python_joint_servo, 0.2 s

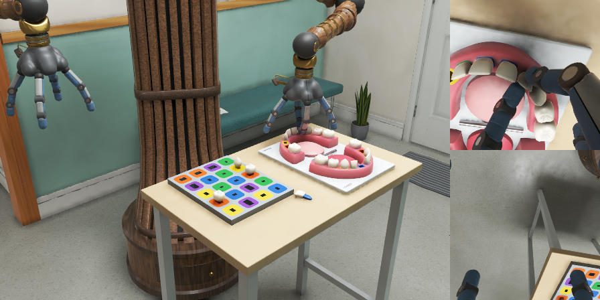R joints 74 77 -91 121 78 -96 -44, 557 -377 231, 0 0 -100, 0 100 0, 195, tips 0 -110 179, 109 0 179, 0 109 179, -109 0 179. L joints 90 71 -116 128 59 -82 43, 434 398 64, 0 0 -100, -100 3 0, 9, tips 0 14 179, 118 0 176, 0 -14 179, -116 0 177. Torso joints 409. Base. Camera 1859 -44 689, -89 11 -43, 13 99 -2
right.servo_j([1.289, 1.336, -1.592, 2.108, 1.358, -1.671, -0.760])
right.gripper.move(0.195)
right.move_thumb(0.000, -0.110, 0.179)
right.move_index(0.109, 0.000, 0.179)
right.move_middle(0.000, 0.109, 0.179)
right.move_ring(-0.109, 0.000, 0.179)
left.servo_j([1.573, 1.240, -2.032, 2.233, 1.026, -1.434, 0.750])
left.gripper.move(0.009)
left.move_thumb(0.000, 0.014, 0.179)
left.move_index(0.118, 0.000, 0.176)
left.move_middle(0.000, -0.014, 0.179)
left.move_ring(-0.116, 0.000, 0.177)
torso.move(0.409)
base.move(0.000, 0.000, 0.000)

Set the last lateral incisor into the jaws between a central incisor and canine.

right.servo_j([1.289, 1.336, -1.593, 2.107, 1.357, -1.671, -0.761])
left.servo_j([1.541, 1.271, -2.000, 2.256, 1.067, -1.447, 0.724])
left.gripper.move(0.013)
left.move_thumb(0.000, 0.017, 0.178)
left.move_index(0.120, 0.000, 0.175)
left.move_middle(0.000, -0.018, 0.179)
left.move_ring(-0.119, 0.000, 0.176)
